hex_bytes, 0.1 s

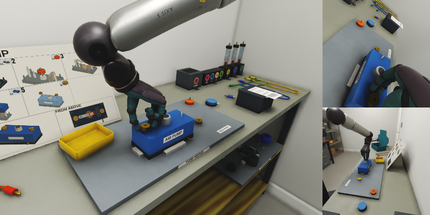R -30 271 444, -1 100 0, 83 1 56, 29, tips 15 25 125, 24 69 125, 6 69 126, -10 41 65, -21 39 60. Camera 369, 2 45 90, 100 -5 0

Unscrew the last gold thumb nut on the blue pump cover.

8038018117F680F94ACF18018108018007F28018007E4801800800800800800800
